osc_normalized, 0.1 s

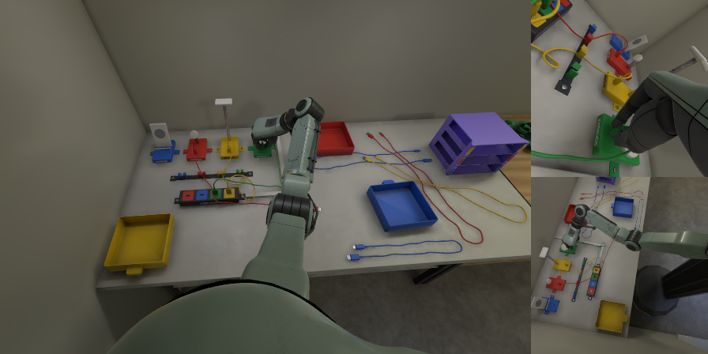R 758 -212 48, 28 0 -96, 47 87 14, 0, tips 9 45 148, 22 68 152, 9 54 76, -14 52 67. Base. Head -17 51. Camera 102 -22 721, 60 -18 -78, -29 -96 0

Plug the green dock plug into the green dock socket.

[0.000, 0.000, 0.000, 0.001, 0.003, 0.039, 1.00, -0.003, -0.006, 0.000, -0.002, 0.013, 0.000, 0.000, 0.000, 0.000, 0.000, 0.000, 0.000, 0.000, 0.000, 0.000, 0.000, 0.000]
